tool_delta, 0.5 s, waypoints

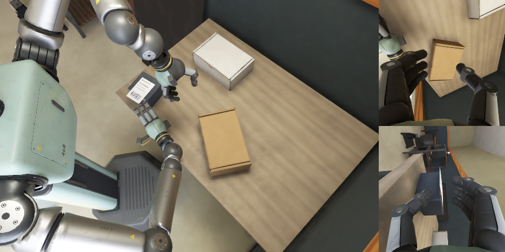R -295 888 469, -57 0 82, 0 -100 0, 36, tips 0 -28 145, 23 27 147, 0 26 147, -23 26 147. L -94 684 439, 26 96 4, 92 -26 30, 54, tips 0 37 145, 23 -35 146, 0 -35 147, -23 -35 146. Base. Camera 967, -10 91 40, 99 11 0

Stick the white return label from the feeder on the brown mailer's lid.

R499500516500500500492t500506500i500495500m500495500r500495500 L500499500500500500501t500500500i500499500m500499500r500499500 B500500500
